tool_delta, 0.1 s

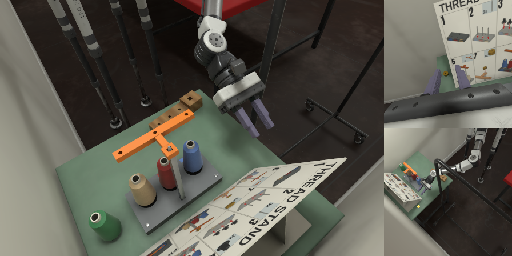R 132 424 325, 49 49 -72, -83 0 -56, 35. Base. Camera 1379, -5 79 62, 100 7 0

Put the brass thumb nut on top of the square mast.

R491491508 B500500500
